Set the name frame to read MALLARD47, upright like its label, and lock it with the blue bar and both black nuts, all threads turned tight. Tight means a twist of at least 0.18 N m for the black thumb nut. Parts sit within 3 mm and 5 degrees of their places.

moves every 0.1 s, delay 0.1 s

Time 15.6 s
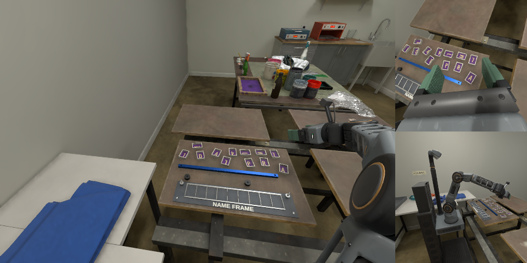C538 R595602381467557575592500540071e564549279 E509537

R468516517500481500500
R468517517500482500500
R468518517500482500500
R469520516500481500500
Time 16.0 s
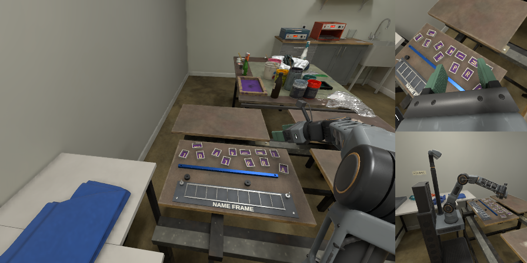C538 R581609389448558563577500564063e567554290 E509537

R469522516500481500500
R469523516501482500500
R469524517501482500500
R469525516500481500500
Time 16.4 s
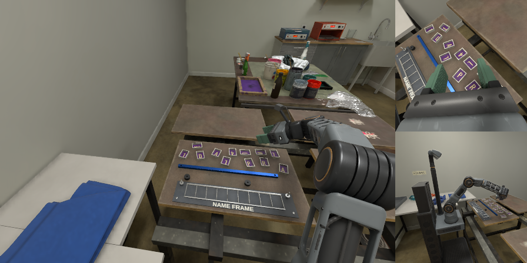C538 R568619396433558546556499583063e568563302 E509537

R469527516500481500500
R469528516500482500500
R470529516500482500500
R471529515500482500500
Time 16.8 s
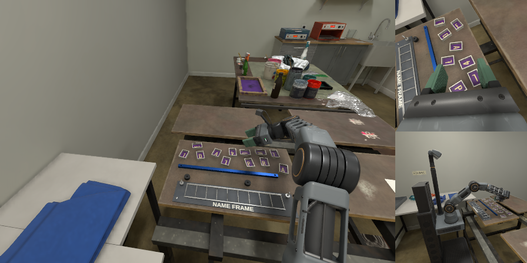C538 R554631403423558525531500595063e566578316 E509537

R477526512500486500500
R484519509500490500500
R492510505
hold
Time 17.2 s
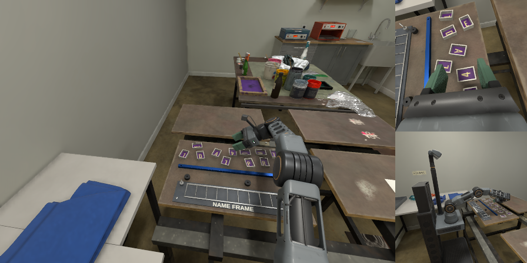C538 R545641408419558509511500599063e564592324 E509537

R500499500501500501500
hold
R500500500500500500500
hold
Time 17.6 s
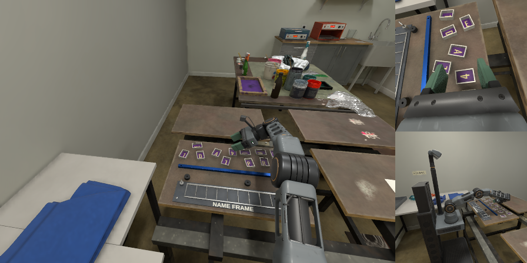C538 R545641408419558510511499599063e564592324 E509537

hold
R498507501
R497515501
R497521501499499499500
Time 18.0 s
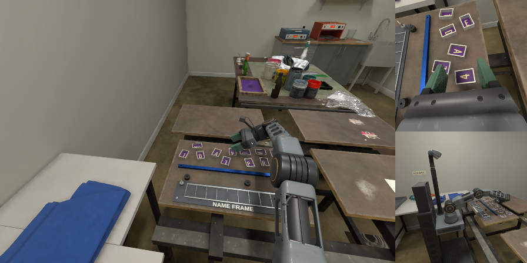C538 R544644408419558510511499599063e564593324 E509537

R499523500
R499521500
R500515500
R500508500
